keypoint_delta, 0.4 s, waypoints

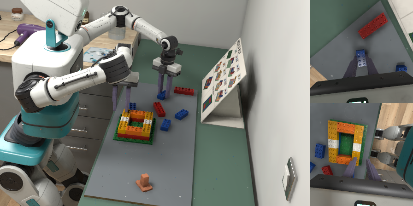R -60 947 1581, 0 100 0, -100 0 9, 38. L 131 997 1824, 0 100 0, 83 0 -56, 30. Base. Camera 1024, 4 50 87, 100 -9 0

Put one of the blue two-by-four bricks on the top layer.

R533490447508499501488499502 L487457466489500501513500499 B500500500
